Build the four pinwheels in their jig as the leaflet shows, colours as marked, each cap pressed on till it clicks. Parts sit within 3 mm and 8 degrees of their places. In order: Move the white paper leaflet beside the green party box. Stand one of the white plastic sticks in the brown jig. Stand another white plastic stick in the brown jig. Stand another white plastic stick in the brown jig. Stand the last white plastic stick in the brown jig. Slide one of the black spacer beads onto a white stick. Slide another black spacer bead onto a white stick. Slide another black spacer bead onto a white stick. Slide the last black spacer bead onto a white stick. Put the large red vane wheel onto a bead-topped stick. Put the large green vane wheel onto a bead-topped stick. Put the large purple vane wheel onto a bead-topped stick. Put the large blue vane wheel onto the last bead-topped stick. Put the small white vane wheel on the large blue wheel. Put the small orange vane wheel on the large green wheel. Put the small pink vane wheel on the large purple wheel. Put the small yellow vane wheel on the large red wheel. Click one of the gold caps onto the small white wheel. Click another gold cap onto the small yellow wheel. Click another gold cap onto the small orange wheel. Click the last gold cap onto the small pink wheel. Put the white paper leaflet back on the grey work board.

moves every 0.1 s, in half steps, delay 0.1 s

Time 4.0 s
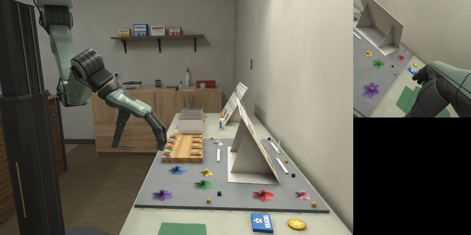C512 R468561448500600500600500495115t519487648i527625649m505626650r484626645e399532516

hold
B504500500
B513500500
B525500500
B536500501
B545500501
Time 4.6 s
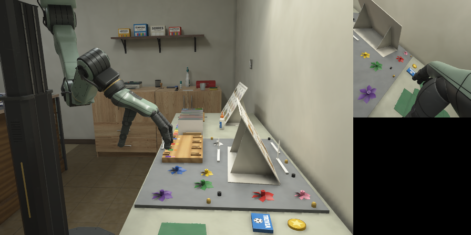C512 R475560447501600500600499495115t519487648i527625649m505626650r484626645e404532515

B552500501
B554500500
B553500500
B549500501
B543500501
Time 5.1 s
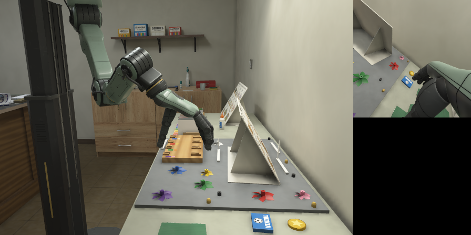C512 R504561446500600500600500495115t519487648i527625649m505626650r484626645e432532514

B533500501
B521500500
hold
hold
hold
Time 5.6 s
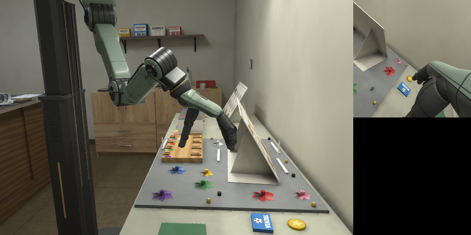C512 R517561446499600500600501495115t519487648i527625649m505626650r484626645e447532513

hold
hold
hold
hold
hold
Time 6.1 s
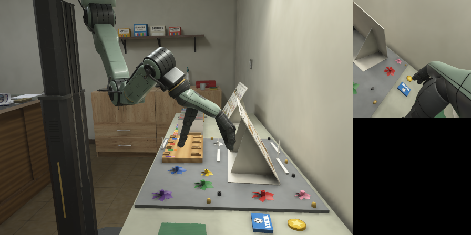C512 R517561446500600500600500495115t519487648i527625649m505626650r484626645e447532513

hold
hold
R505498507t500502501i500498501m500498500r500498500
R507496517t500505501i500495501m500495500r500495500
R509490530499502497500t500508501i500492501m500492500r500492500
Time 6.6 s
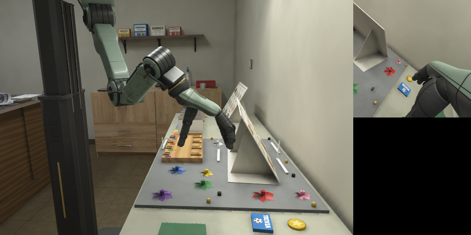C512 R517561447500600500600500495115t519488648i527624650m505625650r484625645e447532514

R515486544500502496500t500510501i500491500m500490500r500490500
R524482561501502494500t500510500i500490500m500489500r500489500
R528478574499502493500t500511500i500490500m500489500r500489500
R532476585499502493500t500510500i500490500m500489500r500489500
R535476591500502491500t500510500i500489500m500489500r500489500
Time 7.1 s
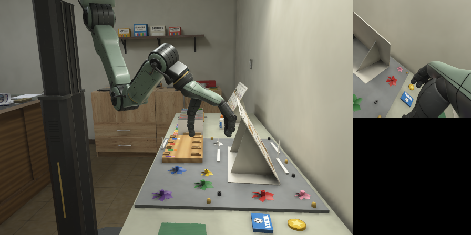C512 R523556462505600499600495493086t520504649i527608650m505609650r484609645e447538522

R536476594501502489500t500511500i500490500m500489500r500489500
R536478594500502491500t500510500i500490500m500489500r500489500
R536480594500504491500t500509500i500489500m500489500r500489500
R538480595500504491500t500509500i500489500m500488500r500489500
R537482597501502489500t500509500i500494500m500494500r500495500
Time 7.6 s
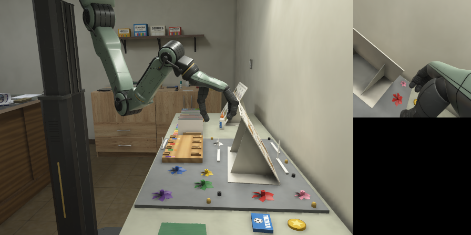C512 R533550488514599498598486489054t520518649i527592650m505592650r484592645e447546537

R535484596501502489500t500509500i500495500m500495500r500495500
R535486596500502491500t500501500i500496500m500499500r500496500
R538486595500502491500t501511498i500489498m500494499
R537488597498502490500t500501500i500498500m500498500
R537490597498502490500t500506499i500497500
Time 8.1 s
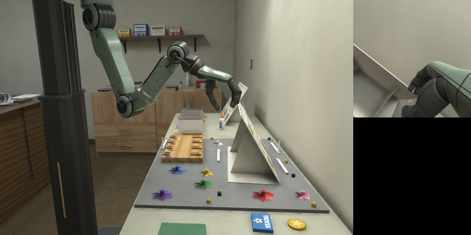C512 R544545514523597497596477487033t520530648i527580649m505584649r484584645e447551551

R537490597500502491500t499497501i500504501
R538492595501504489500
R536494590499504488500
R532498581498502490500t500499500
R529502565
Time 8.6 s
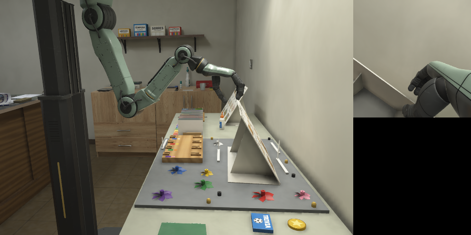C512 R554543540531595494593468484036t519528649i527583650m505584650r484584645e445554563

R524504549500500496500
R518508530500500496500
R511510513
R505506503
hold
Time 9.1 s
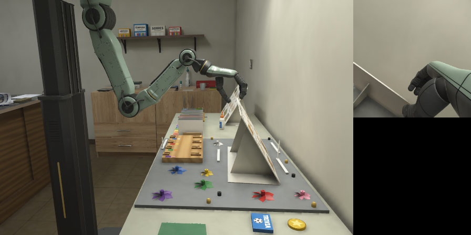C512 R559544549534594494592465484036t519528649i527584650m505584650r484584645e445554568

hold
R501506498
R505512498
R510522498
R517530498
R522542496
